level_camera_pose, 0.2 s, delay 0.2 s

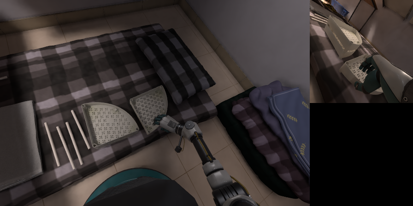R 162 821 209, -26 95 17, -80 -31 51, 40, tips 15 19 124, 21 75 125, 4 74 125, -13 75 122, -28 77 109. Base. Head -20 38. Camera 1012, 15 91 40, 99 -17 0
R541705302474595517420469551040t500500500i500500500m500500500r500500500l500500500 B500500500 E500500

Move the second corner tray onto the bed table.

R540715302474595517420469551040m501500500
